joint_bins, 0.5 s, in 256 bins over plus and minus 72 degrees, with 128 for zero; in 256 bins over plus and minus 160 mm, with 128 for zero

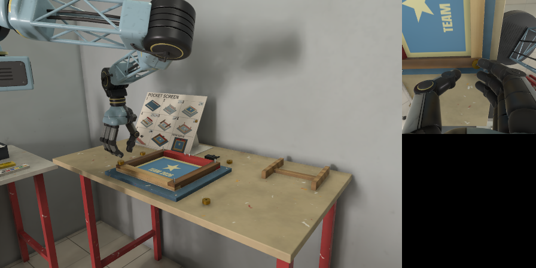R joints 39 94 65 134 69 -75 83, 447 168 98, 1 2 -100, -96 -28 -1, 35, tips 0 -30 176, 30 27 178, 0 28 178, -30 27 178. Torso joints 777. Camera 169 -948 433, 48 84 -25, 86 -50 -2

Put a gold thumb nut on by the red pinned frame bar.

121 119 122 127 125 139 70 57 128 128 128 128 128 128 128 128 128 128 128 128 131
